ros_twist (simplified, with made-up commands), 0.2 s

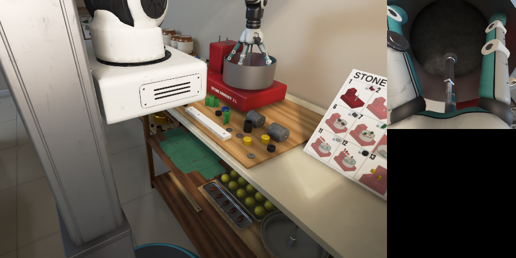R 692 324 1021, 0 0 -100, -10 99 0, 158, tips 0 -108 134, 98 -31 141, 58 80 144, -57 80 144, -97 -31 142. Base. Camera -96 -476 1347, 45 72 -53, 85 -53 0

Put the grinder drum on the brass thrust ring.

twist: {linear: {x: -0.001, y: -0.002, z: 0.001}, angular: {x: 0.00, y: 0.00, z: 0.00}}
gripper: {position: 0.158}
thumb: {thumb_x: 0.000, thumb_y: -0.006, thumb_z: -0.003}
index: {index_x: 0.000, index_y: 0.000, index_z: 0.000}
middle: {middle_x: 0.000, middle_y: 0.000, middle_z: 0.000}
ring: {ring_x: 0.000, ring_y: 0.000, ring_z: 0.000}
little: {little_x: -0.006, little_y: -0.001, little_z: -0.003}
cmd_vel: {linear: {x: 0.000, y: 0.000}, angular: {z: 0.00}}
